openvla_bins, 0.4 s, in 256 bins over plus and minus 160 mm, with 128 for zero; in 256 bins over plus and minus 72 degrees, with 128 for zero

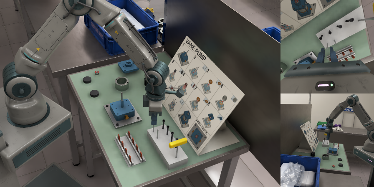R 53 101 1339, -2 76 65, -2 65 -76, 17. Base. Camera 1047, 1 -76 -65

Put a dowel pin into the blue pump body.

128 133 132 128 128 128 39 128 128 128
